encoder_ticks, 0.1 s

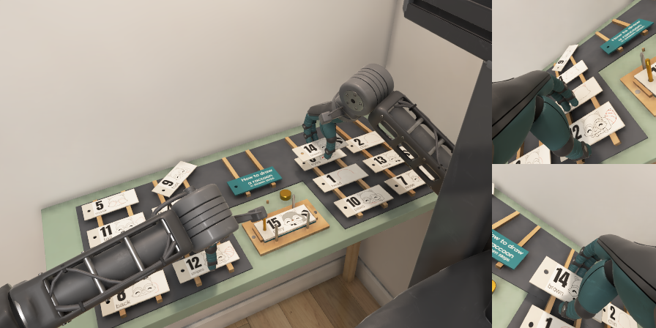R joints 39 18 -25 95 20 -86 21, 643 -163 903, 2 0 -100, 99 11 2, 48, tips 15 16 125, 24 79 126, 7 79 125, -10 40 64. L joints 63 52 -78 128 33 -87 82, 475 153 873, 2 1 -100, -99 -14 -2, 62, tips 15 -8 125, 24 -85 126, 7 -85 126, -10 -40 66. Torso joints 364. Base. Camera -22 193 1469, 75 -20 -63, -31 -95 -6
2492,2249,1758,3127,2274,1068,2281,48,15,16,125,24,79,126,7,79,125,-10,40,64,2762,2634,1158,3508,2421,1053,2985,62,15,-8,125,24,-85,126,7,-85,126,-10,-40,66,364,0,0,2048

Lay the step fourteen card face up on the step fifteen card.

2466,2222,1724,3211,2236,1006,2338,44,15,18,124,24,78,126,7,77,125,-10,40,64,2762,2634,1157,3508,2420,1053,2986,62,15,-8,125,24,-85,126,7,-85,126,-10,-40,65,364,0,0,2048
